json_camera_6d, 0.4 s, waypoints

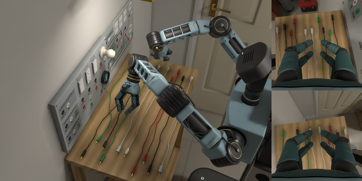R 144 -188 1614, 26 21 94, 89 34 -32, 19, tips 19 -18 131, 19 18 131, -19 18 131, -19 -18 131. L -49 84 1346, -27 94 22, -89 -33 32, 20, tips 19 18 131, 19 -18 131, -19 -18 131, -19 18 131. Base. Camera 1169, 0 -70 -71
{"right": {"position": [0.144, -0.188, 1.614], "rotation": [0.381, -0.919, 0.096, 0.888, 0.335, -0.316], "gripper": 0.019, "thumb": [0.019, -0.018, 0.131], "index": [0.019, 0.018, 0.131], "middle": [-0.019, 0.018, 0.131], "ring": [-0.019, -0.018, 0.131]}, "left": {"position": [-0.049, 0.084, 1.346], "rotation": [-0.374, 0.104, -0.921, -0.887, -0.330, 0.323], "gripper": 0.020, "thumb": [0.019, 0.018, 0.131], "index": [0.019, -0.018, 0.131], "middle": [-0.019, -0.018, 0.131], "ring": [-0.019, 0.018, 0.131]}, "base": [0.000, 0.000, 0.000]}

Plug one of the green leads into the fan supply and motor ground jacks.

{"right": {"position": [0.144, -0.173, 1.629], "rotation": [0.381, -0.920, 0.096, 0.888, 0.335, -0.316], "gripper": 0.020, "thumb": [0.019, -0.019, 0.131], "index": [0.019, 0.018, 0.131], "middle": [-0.019, 0.018, 0.131], "ring": [-0.019, -0.018, 0.131]}, "left": {"position": [-0.049, 0.099, 1.360], "rotation": [-0.374, 0.104, -0.921, -0.887, -0.329, 0.323], "gripper": 0.020, "thumb": [0.019, 0.018, 0.132], "index": [0.019, -0.018, 0.131], "middle": [-0.019, -0.018, 0.131], "ring": [-0.019, 0.018, 0.131]}, "base": [0.000, 0.000, 0.000]}
